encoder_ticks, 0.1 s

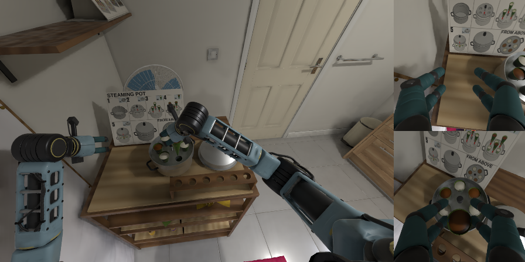R joints 50 17 -50 104 -148 88 -58, 554 0 239, 55 27 -79, 44 -90 0, 38, tips 19 -27 131, 19 27 131, -19 28 131, -19 -28 131. L joints 18 18 1 119 17 -94 98, 558 292 234, 67 1 -74, 1 -100 0, 51, tips 18 34 131, 19 -34 131, -19 -34 131, -19 34 131. Torso joints 802. Base. Camera 135 -14 652, 71 -13 -69, -18 -98 0
2623,2241,1478,3235,368,3047,1393,38,19,-27,131,19,27,131,-19,28,131,-19,-28,131,2257,2256,2062,3403,2239,976,3162,51,18,34,131,19,-34,131,-19,-34,131,-19,34,131,802,0,0,2048

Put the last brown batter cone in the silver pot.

2594,2254,1461,3223,349,3004,1392,38,19,-27,131,19,27,131,-19,21,130,-19,-21,130,2257,2256,2062,3403,2239,976,3162,52,18,34,131,19,-34,131,-19,-34,131,-19,34,131,802,0,0,2048
